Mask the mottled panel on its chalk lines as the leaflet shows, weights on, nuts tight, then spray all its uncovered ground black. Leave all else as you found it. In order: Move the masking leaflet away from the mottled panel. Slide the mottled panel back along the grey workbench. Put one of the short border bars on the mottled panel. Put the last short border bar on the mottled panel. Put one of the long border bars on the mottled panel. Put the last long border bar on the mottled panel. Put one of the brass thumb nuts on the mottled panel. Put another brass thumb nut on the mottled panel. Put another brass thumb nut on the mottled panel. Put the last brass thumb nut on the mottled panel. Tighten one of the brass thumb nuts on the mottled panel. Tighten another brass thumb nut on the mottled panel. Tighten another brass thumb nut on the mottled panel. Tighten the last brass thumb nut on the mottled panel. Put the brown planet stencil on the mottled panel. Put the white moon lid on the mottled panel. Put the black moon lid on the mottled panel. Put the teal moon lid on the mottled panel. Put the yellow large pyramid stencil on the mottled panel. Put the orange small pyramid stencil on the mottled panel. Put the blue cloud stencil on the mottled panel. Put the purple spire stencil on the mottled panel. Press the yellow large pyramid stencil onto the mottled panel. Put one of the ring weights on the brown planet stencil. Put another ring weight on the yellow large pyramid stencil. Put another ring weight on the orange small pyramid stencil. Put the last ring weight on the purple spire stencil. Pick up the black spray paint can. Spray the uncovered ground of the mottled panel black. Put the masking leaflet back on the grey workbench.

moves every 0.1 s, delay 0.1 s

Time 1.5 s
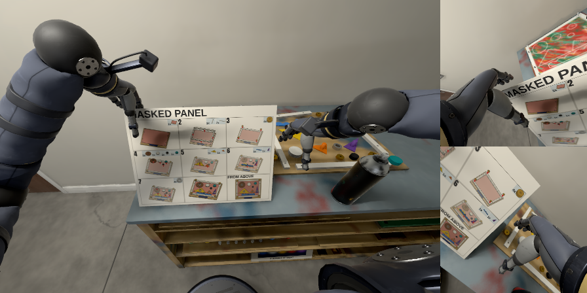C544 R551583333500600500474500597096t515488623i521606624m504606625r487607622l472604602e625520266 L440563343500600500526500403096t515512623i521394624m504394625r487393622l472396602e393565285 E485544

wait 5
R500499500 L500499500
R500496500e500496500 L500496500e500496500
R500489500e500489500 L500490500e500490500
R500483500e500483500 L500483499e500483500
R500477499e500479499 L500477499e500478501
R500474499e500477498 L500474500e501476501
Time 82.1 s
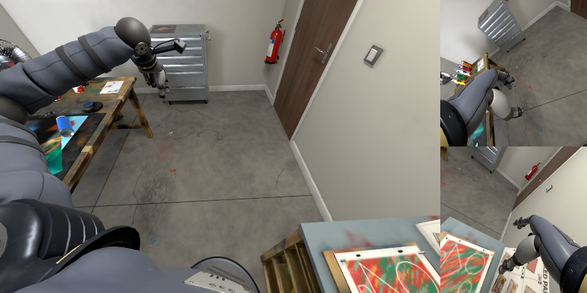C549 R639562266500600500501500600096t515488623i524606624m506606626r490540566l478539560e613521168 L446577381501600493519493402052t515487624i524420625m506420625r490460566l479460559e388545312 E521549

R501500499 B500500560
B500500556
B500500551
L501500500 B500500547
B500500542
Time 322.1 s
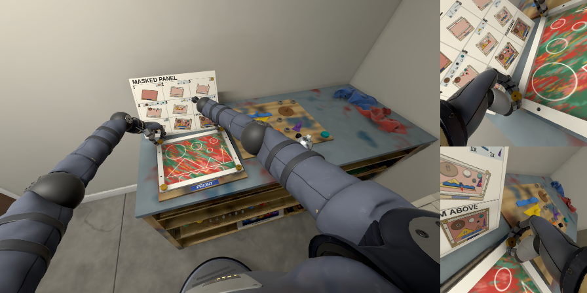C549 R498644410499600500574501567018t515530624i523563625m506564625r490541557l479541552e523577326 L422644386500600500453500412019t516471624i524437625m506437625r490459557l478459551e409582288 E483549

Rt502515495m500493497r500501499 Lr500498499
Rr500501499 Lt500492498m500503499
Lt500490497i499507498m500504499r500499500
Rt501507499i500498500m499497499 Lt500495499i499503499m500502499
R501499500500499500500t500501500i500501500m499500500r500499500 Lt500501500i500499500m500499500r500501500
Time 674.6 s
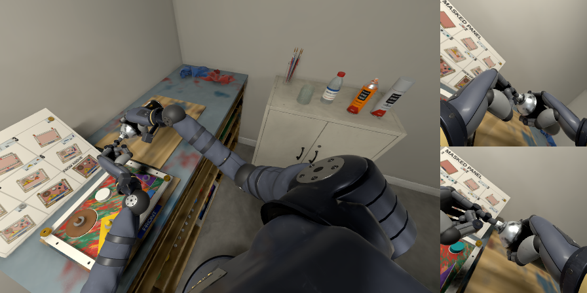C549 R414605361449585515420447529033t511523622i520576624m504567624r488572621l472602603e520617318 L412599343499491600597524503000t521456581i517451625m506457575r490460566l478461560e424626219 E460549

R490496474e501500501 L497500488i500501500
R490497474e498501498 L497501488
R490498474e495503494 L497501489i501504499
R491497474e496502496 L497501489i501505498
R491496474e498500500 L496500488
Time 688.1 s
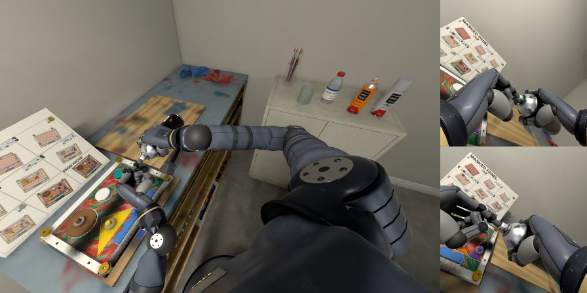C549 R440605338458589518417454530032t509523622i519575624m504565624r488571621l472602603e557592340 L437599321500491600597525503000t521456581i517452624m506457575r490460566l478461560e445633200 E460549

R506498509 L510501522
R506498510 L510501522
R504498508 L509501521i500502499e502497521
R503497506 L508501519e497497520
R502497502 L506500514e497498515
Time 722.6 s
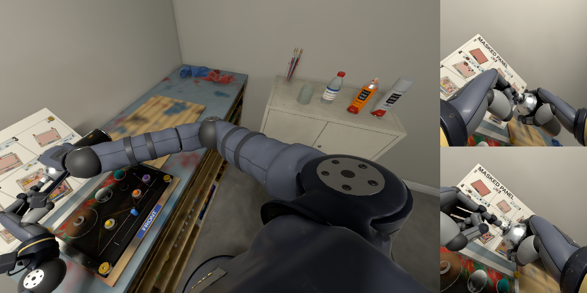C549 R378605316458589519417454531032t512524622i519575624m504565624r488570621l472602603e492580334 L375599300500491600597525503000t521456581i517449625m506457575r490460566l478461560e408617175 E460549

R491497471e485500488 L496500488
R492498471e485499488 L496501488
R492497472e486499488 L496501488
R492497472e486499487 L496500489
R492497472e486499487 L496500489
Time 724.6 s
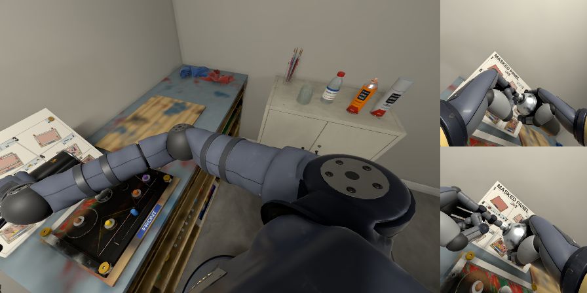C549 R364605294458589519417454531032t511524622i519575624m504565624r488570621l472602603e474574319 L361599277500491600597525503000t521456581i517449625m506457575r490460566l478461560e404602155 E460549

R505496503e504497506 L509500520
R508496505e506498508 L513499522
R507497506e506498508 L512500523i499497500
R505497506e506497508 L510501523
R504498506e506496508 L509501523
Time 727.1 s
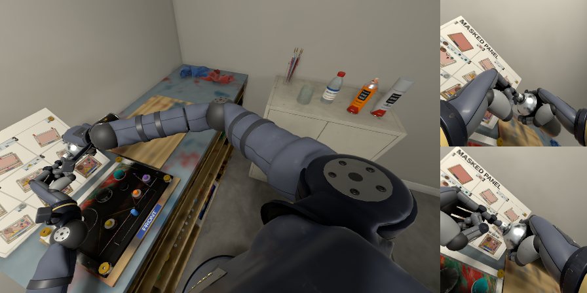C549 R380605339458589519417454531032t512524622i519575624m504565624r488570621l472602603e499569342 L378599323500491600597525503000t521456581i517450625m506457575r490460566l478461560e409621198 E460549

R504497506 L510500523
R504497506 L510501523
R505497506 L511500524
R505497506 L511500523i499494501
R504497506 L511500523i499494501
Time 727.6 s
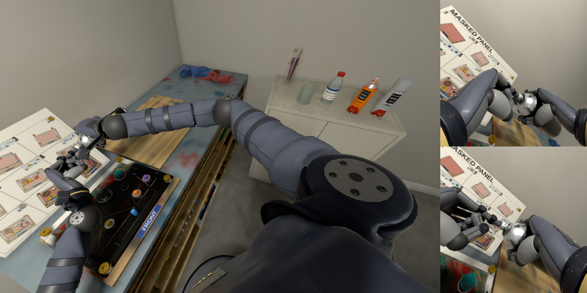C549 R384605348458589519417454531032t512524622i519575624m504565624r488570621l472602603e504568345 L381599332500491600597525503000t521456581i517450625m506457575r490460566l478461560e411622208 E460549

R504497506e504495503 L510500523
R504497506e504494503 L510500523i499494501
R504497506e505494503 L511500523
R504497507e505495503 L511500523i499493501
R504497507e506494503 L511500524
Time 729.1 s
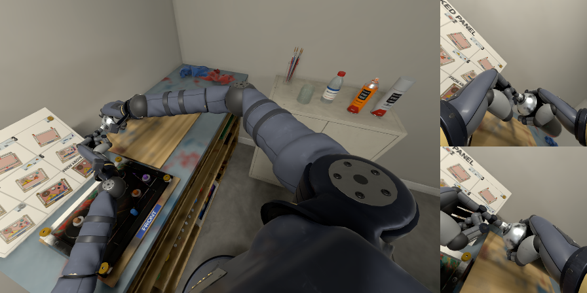C549 R393605370458589519417454531032t512524622i519575624m504565624r488570621l472602603e513562349 L390599354500491600597525502000t521456581i517450625m506457575r490460566l478461560e418619229 E460549

hold
R489497493 L495500509
R478497496 L484500513
R477497492 L483500509
R483497483 L490500500
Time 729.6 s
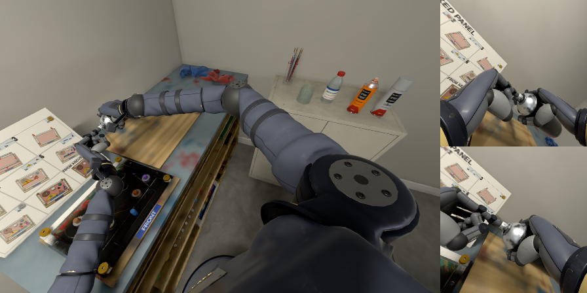C549 R389605372458589518417454532032t512524622i519576624m504565624r488570621l472602603e508561348 L386599356500491600597525502000t521456581i517450625m506457575r490460566l478461560e416618231 E460549

R489497476 L497499493e494499493
R492496472 L499499489e494500489
R491496471 L498499488e495501488
R489497471 L496500488
R488498472 L495501489
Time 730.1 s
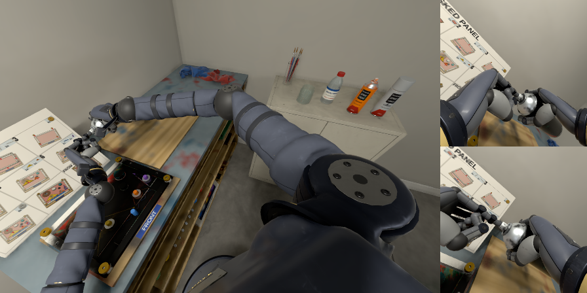C549 R384605366458589519417454532032t512524622i519576624m504565624r488570621l472602603e504563346 L382599349500491600597525502000t521456581i517449625m506457575r490460566l478461560e412619225 E460549

R489498471 L495501489
R490497471 L497499488
R490496471 L497499488
R490497471 L496500488
R490498471 L496500488i499494501
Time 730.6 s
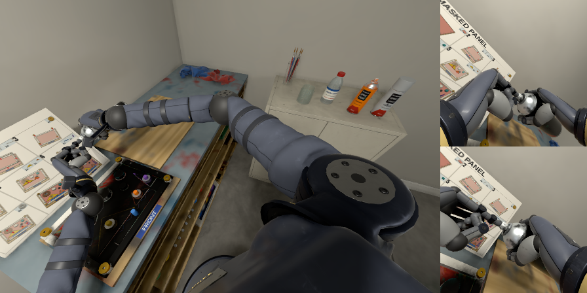C549 R380605356458589519417454532032t512524622i519576624m504565624r488570621l472602603e501566344 L378599340500491600597525503000t521456581i517449626m506457575r490460566l478461560e410620215 E460549

R490497471 L496500489
R490496471 L496500489
R491497471e489500494 L497500488i499495501
R491497471e489500494 L497500488
R490497471e489501493 L496500488
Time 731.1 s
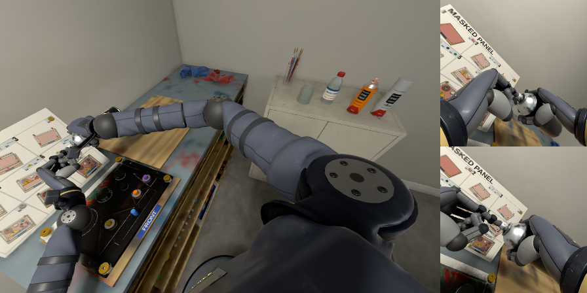C549 R377605347458589519417454532032t512524622i519576624m504565624r488570621l472602603e497567341 L374599331500491600597525503000t521456581i517449625m506457575r490460566l478461560e408620206 E460549

R490497471e488502492 L496500488
R490497471e488501492 L496500488
R491498471e488501492 L497501489
R491497471e489501492 L497500489
R491497471e487501491 L497500488
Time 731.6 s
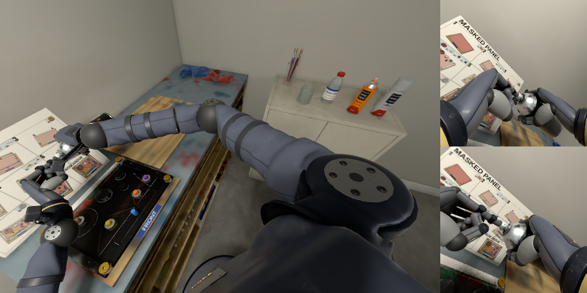C549 R373605338458589519417454531032t512524622i519575624m504565624r488570621l472602603e493569338 L371599321500491600597525503000t521456581i517449625m506457575r490460566l478461560e406619197 E460549

R491497471e488501491 L496500488i499496500
R491497471e489501491 L496500488
R491497471e487500490 L497500488
R491497471e488500490 L497501488
R491497471e487500489 L497500489
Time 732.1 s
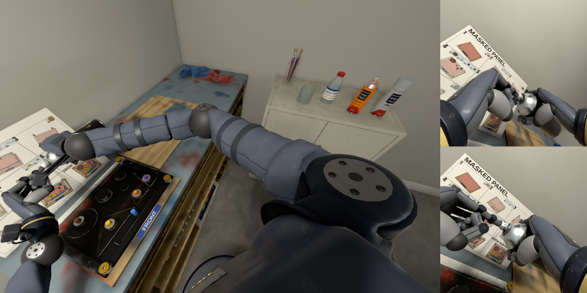C549 R369605328458589519417454531032t512524622i519575624m504565624r488570621l472602603e488570335 L367599312500491600597525503000t521456581i517449625m506457575r490460566l478461560e404617188 E460549

R491497471e487499489 L497500489
R491497471e488499489 L497500488
R492497471e487501488 L497501488
R492497471e487500488 L496500489
R491498471e487499487 L497501489
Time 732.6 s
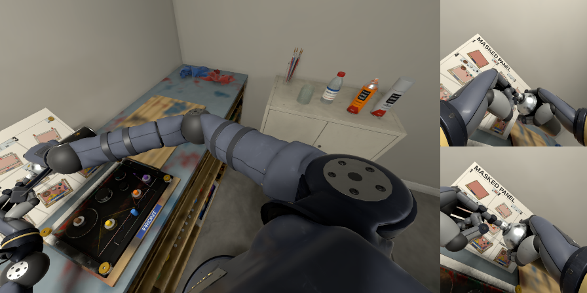C549 R366605319458589519417454531032t512524622i519575624m504565624r488570621l472602603e483571330 L363599303500491600597525503000t521456581i517449625m506457575r490460566l478461560e403615179 E460549

R491497471e487498487 L497500488i499496500
R492497471e487499487 L497500488e496492487
R492497471e487499486 L496501488i499497500e496492488
R492497471e487500485 L496501488i499497500
R492497471e487499485 L497500488i499497500
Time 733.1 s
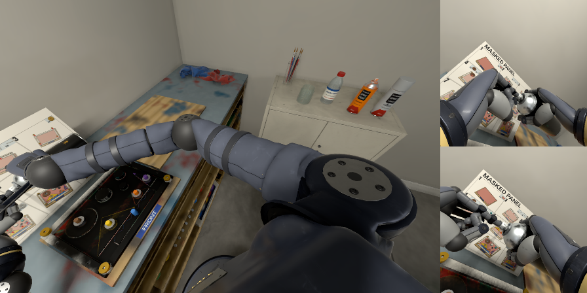C549 R362605310458589519417454531032t512524622i519575624m504565624r488570621l472602603e478571325 L360599293500491600597525503000t521456581i517449625m506457575r490460566l478461560e402610170 E460549

R492497471e487498485 L497500489i499497500
R492497471e487498484 L497500489
R492497471e487499483 L497500488
R492497472e488498484 L497501489
R493497475e490497486 L498501492
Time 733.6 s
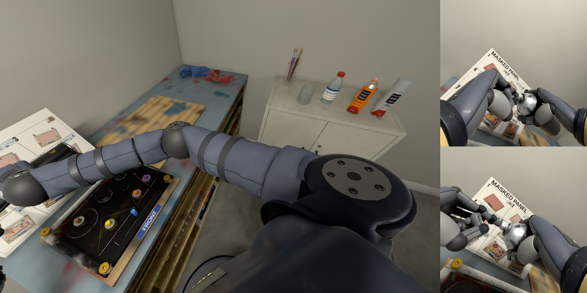C549 R358605300458589518417454531032t512524622i519575624m504565624r488570621l472602603e473571318 L356599284500491600597525503000t521456581i517449625m506457575r490460566l478461560e402605162 E460549

R496496480e493497490 L497500490
R498497485e495498493 L496500486
Re496498495 L496500483i499497500
L494500481
L495499485i499498500
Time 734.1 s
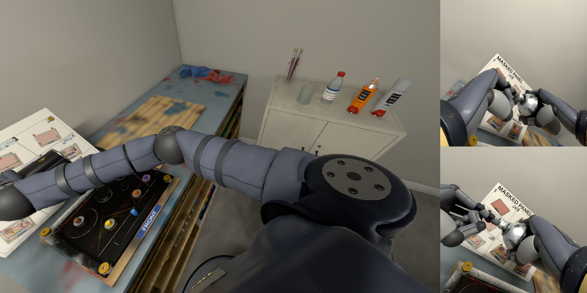C549 R356605293457589518416454530032t514523622i520575624m504565624r488570621l472602603e470571314 L353599276501491600597525502000t521456581i517451625m506457575r490460566l478461560e401599155 E460549

L498499493i500501500
hold
Rt502525493
R501498500
hold
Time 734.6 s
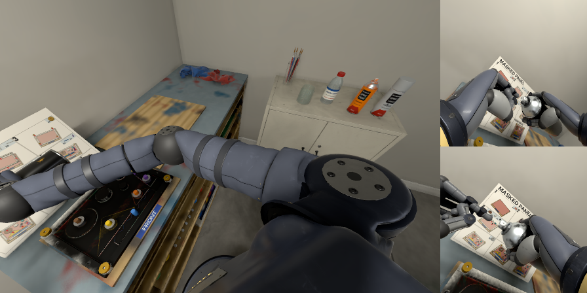C549 R356605293457589519416454529032t514523622i520575624m504565624r488570621l472602603e470571314 L352599272501491600597525501000t521456581i517452625m506457575r490460566l478461560e401596152 E460549

hold
Li500501500
hold
Rt501525494
hold
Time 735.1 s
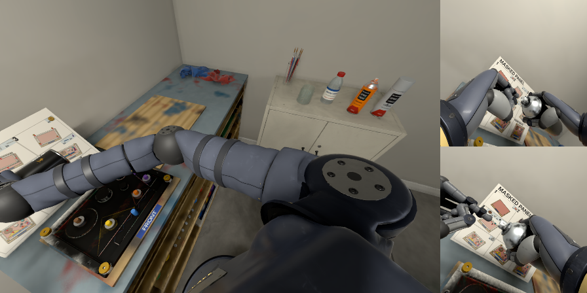C549 R356605293457589519416454529032t514524622i520575624m504565624r488570621l472602603e470571314 L352599272501491600597525501000t521456580i517453624m506457575r490460566l478461560e401596152 E460549

hold
hold
hold
hold
hold
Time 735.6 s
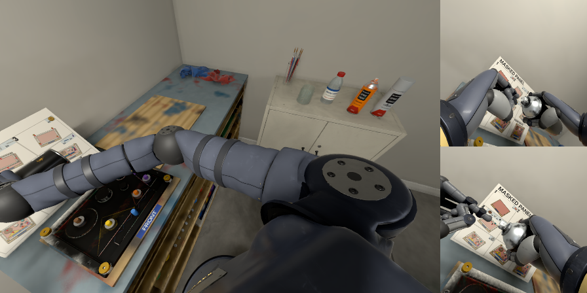C549 R356605293457589519416454529032t513523622i520575624m504565624r488570621l472602603e470571314 L352599272501491600597525501000t521456580i517453624m506457575r490460566l478461560e401596152 E460549

hold
hold
hold
hold
hold
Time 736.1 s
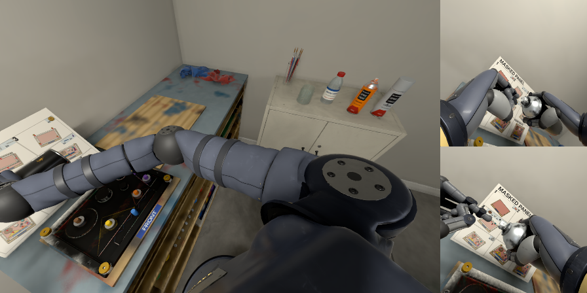C549 R356605293457589519416454529032t513523622i520575624m504565624r488570621l472602603e470571314 L352599272501491600597525501000t521456580i517453624m506457575r490460566l478461560e401596152 E460549

hold
hold
hold
hold
hold
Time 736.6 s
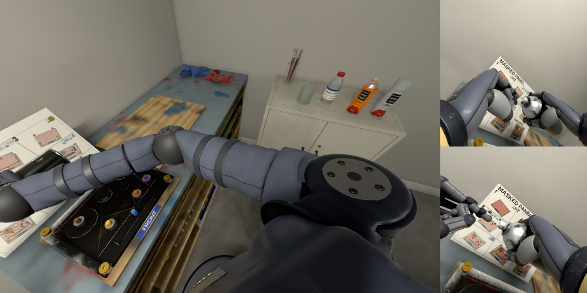C549 R356605293457589519416454529032t513523622i520575624m504565624r488570621l472602603e470571314 L352599272501491600597525501000t521456580i517453624m506457575r490460566l478461560e401596152 E460549

hold
hold
hold
hold
hold
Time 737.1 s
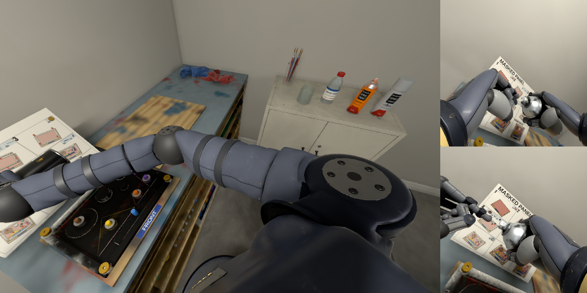C549 R356605293457589519416454529032t513523622i520575624m504565624r488570621l472602603e470571314 L352599272501491600597525501000t521456580i517453624m506457575r490460566l478461560e401596152 E460549

hold
Rt501526493
hold
hold
hold
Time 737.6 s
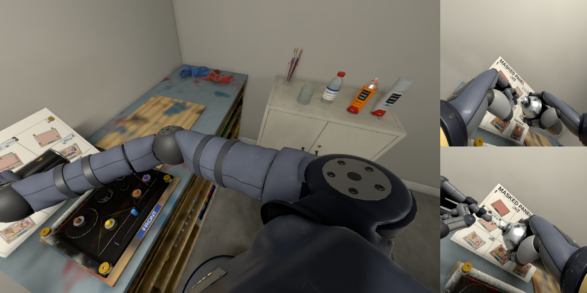C549 R356605293457589519416454529032t512523622i520575624m504565624r488570621l472602603e470571314 L352599272501491600597525501000t521456580i517453624m506457575r490460566l478461560e401596152 E460549

hold
hold
hold
hold
hold
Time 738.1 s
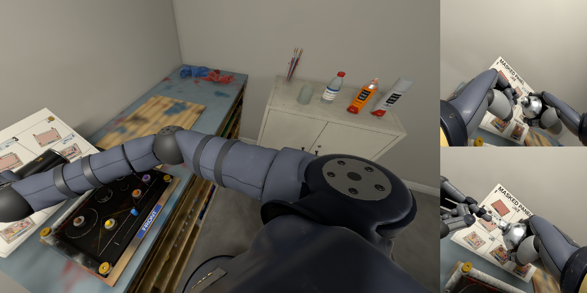C549 R356605293457589519416454529032t511523622i520575624m504565624r488571621l472602603e470571314 L352599272501491600597525501000t521456580i517453624m506457575r490460566l478461560e401596152 E460549

hold
hold
hold
hold
hold
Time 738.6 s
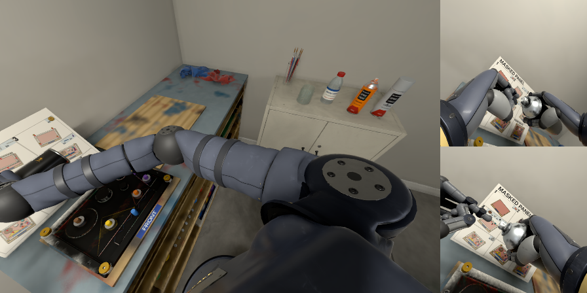C549 R356605293457589519416454529032t511523622i520575624m504565624r488571621l472602603e470571314 L352599272501491600597525501000t521456580i517453624m506457575r490460566l478461560e401596152 E460549

hold
hold
hold
hold
hold
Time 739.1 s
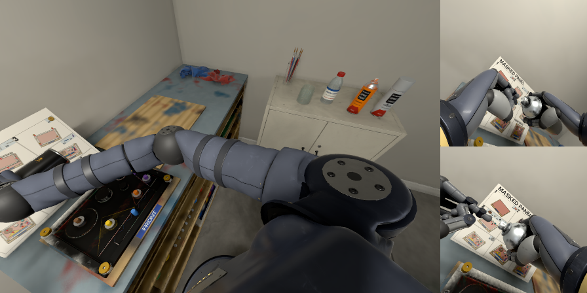C549 R356605293457589519416454529032t511523622i520575624m504565624r488571621l472602603e470571314 L352599272501491600597525501000t521456580i517453624m506457575r490460566l478461560e401596152 E460549

hold
Rt503525494i499485498
hold
hold
hold
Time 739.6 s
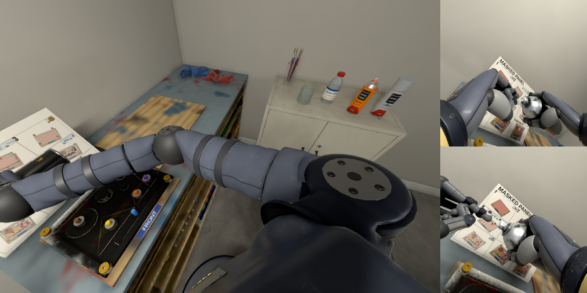C549 R356605293457589519416454529032t512523622i520575624m504565624r488570621l472602603e470571314 L352599272501491600597525501000t521456580i517453624m506457575r490460566l478461560e401596152 E460549

hold
hold
hold
hold
hold
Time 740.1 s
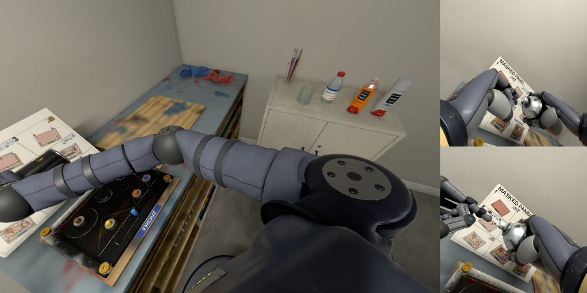C549 R356605293457589519416454529032t512523622i519575624m504565624r488570621l472602603e470571314 L352599272501491600597525501000t521456580i517453624m506457575r490460566l478461560e401596152 E460549

hold
hold
hold
hold
hold
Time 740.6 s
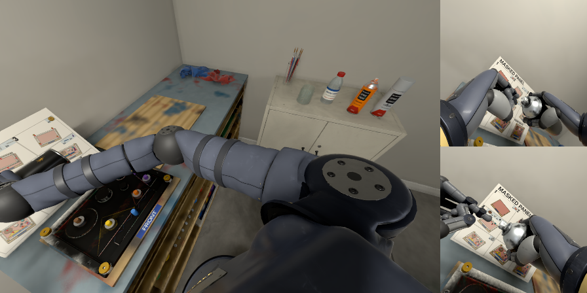C549 R356605293457589519416454529032t512523622i519575624m504565624r488570621l472602603e470571314 L352599272501491600597525501000t521456580i517453624m506457575r490460566l478461560e401596152 E460549

hold
hold
hold
hold
hold
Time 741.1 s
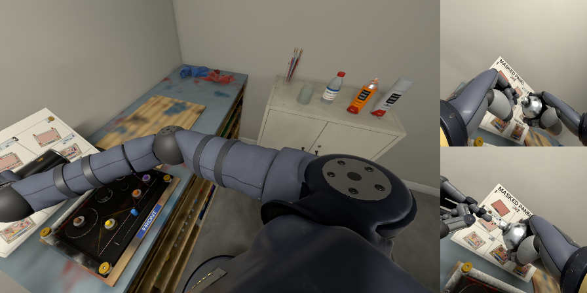C549 R356605293457589519416454529032t512523622i519575624m504565624r488570621l472602603e470571314 L352599272501491600597525501000t521456580i517453624m506457575r490460566l478461560e401596152 E460549

hold
hold
hold
hold
hold
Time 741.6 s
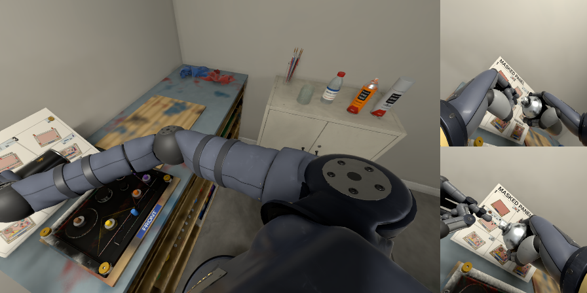C549 R356605293457589519416454529032t512523622i519575624m504565624r488570621l472602603e470571314 L352599272501491600597525501000t521456580i517453624m506457575r490460566l478461560e401596152 E460549

hold
hold
hold
hold
hold
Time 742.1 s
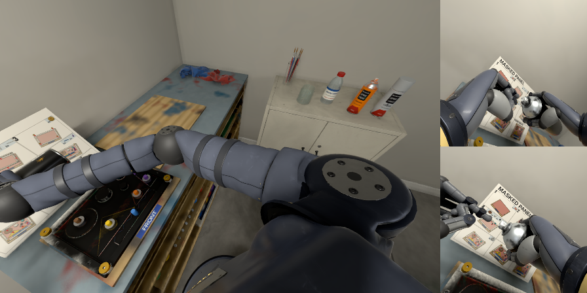C549 R356605293457589519416454529032t512523622i519575624m504565624r488570621l472602603e470571314 L352599272501491600597525501000t521456580i517453624m506457575r490460566l478461560e401596152 E460549

hold
hold
hold
hold
hold
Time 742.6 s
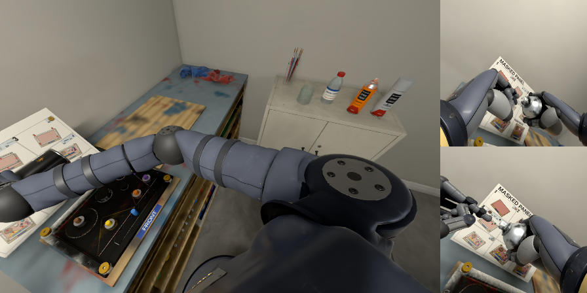C549 R356605293457589519416454529032t512523622i519575624m504565624r488570621l472602603e470571314 L352599272501491600597525501000t521456580i517453624m506457575r490460566l478461560e401596152 E460549

hold
hold
hold
hold
hold
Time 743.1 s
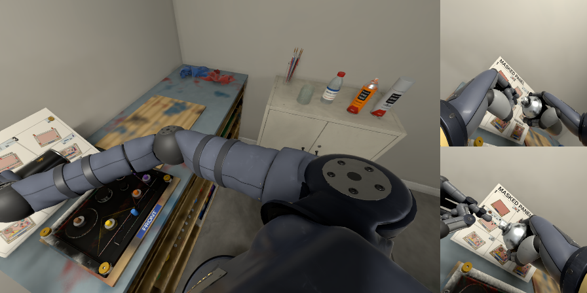C549 R356605293457589519416454529032t512523622i519575624m504565624r488570621l472602603e470571314 L352599272501491600597525501000t521456580i517453624m506457575r490460566l478461560e401596152 E460549

hold
hold
hold
hold
hold
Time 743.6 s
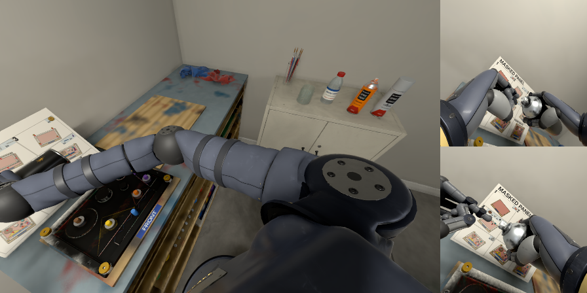C549 R356605293457589519416454529032t512523622i519575624m504565624r488570621l472602603e470571314 L352599272501491600597525501000t521456580i517453624m506457575r490460566l478461560e401596152 E460549

hold
hold
hold
hold
hold
